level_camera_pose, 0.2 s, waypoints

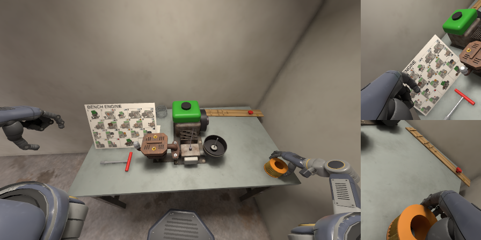R 547 665 270, -6 100 -1, -22 0 98, 84, tips 15 -2 124, 21 96 126, 4 98 125, -12 93 121, -28 93 107. L -411 309 220, 1 100 -1, -25 0 -97, 44, tips 15 -6 120, 15 -88 122, 7 -44 74, -10 -40 66, -21 -39 59. Base. Head 5 47. Camera 732, 0 73 68, 100 0 0
R637666317494600499478500598084t500500500i500500500m500500500r500500500l500500500 L397577305501600499475500403044t500500500i500500500m500500500r500500500l500500500 B500500500 E500500

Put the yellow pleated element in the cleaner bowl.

R636660317493600499477499597069t500508501i500496501m500496500r500498500l500501500 L397577305502600499474500403045i500501499m500500499r500500499 E497500
